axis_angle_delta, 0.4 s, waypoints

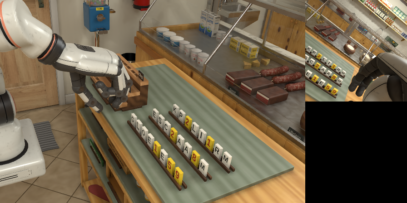R 317 -382 372, 24 0 -97, 97 1 24, 20, tips 21 45 176, 33 87 177, 9 87 177, -14 57 93, -30 56 84. Base. Camera 86 -1033 784, 42 75 -51, 89 -45 6

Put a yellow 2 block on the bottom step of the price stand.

position: 0.0 0.0 -9.9; gripper: 2.4; thumb: 0.0 -0.2 0.1; index: 0.0 0.3 0.1; middle: 0.0 0.2 0.1; ring: 0.0 0.0 0.1; little: 0.0 0.0 0.1
